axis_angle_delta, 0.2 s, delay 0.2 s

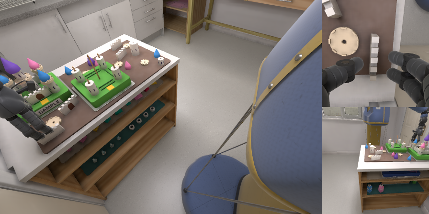R 773 256 881, -8 2 -100, -95 30 9, 38, tips 0 -31 177, 15 30 178, -15 30 178. Camera 250 279 1305, 32 -52 -79, -89 -45 -6

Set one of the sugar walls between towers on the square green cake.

position: 0.0 -0.1 -0.8; gripper: 2.9; thumb: 0.0 0.5 0.0; index: 0.0 -0.5 0.0; middle: 0.0 -0.5 0.0
